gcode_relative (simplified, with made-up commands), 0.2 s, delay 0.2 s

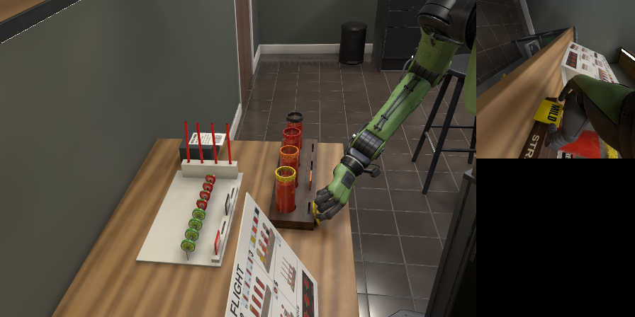R 289 -296 877, 60 -42 -68, 60 80 4, 33, tips 15 14 109, 15 80 110, 6 43 73, -10 40 65. Base. Camera 866 418 1644, -37 -75 -55, -88 48 -6

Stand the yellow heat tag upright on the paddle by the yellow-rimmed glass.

G91 G1 X-6.4 Y4.4 Z20.4 A0.2 B3.5 C1.7 S33.9
